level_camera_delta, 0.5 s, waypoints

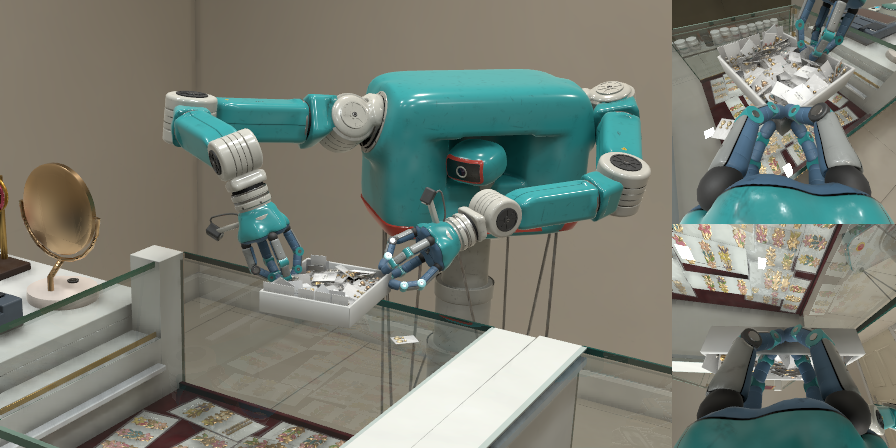R -69 630 1676, 36 92 -15, 87 -27 42, 7, tips 0 -6 122, 8 0 122, 0 15 122, -14 0 122. L 99 616 1695, -84 35 -41, -53 -66 53, 18, tips 0 8 121, 6 0 122, 0 -23 123, -21 0 122. Camera 1640, 1 30 95, 100 -3 0

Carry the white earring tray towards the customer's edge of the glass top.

R472506560499506499493t501513492i467499470m503470477r533499472 L469509552500506500485t500498499i494500496m500508497r506500498
